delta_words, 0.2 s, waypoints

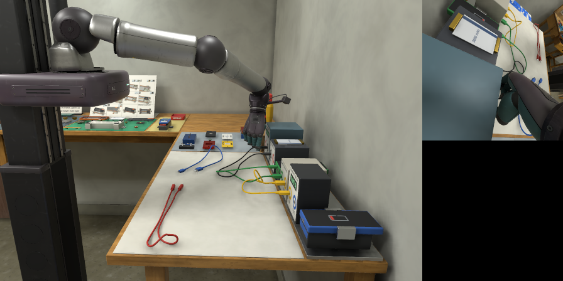R 182 335 1076, 9 96 26, -30 28 -91, 0, tips 13 39 106, 19 53 108, 7 45 63, -10 43 56, -22 42 51. Base. Camera 377, 0 27 96, 100 0 0

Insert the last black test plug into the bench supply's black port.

R right 4 near 1 tipaway 0t505504498i501494497m500499502r500499502l501499502 B500500500
